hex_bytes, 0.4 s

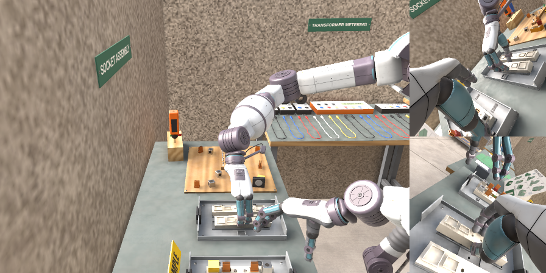R 114 695 907, 0 100 -4, 0 -4 -100, 23, tips 22 38 152, 33 81 154, 9 84 154. L 203 621 708, -31 95 6, 80 30 -52, 119, tips 22 14 152, 30 -130 154, 6 -130 154. Base. Camera 1592, -1 41 91, 100 1 0

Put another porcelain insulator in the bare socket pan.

7FF8088107F87F47F3ED4800800800800800800800800800800800800800800800000800800800800800800800800800800800800
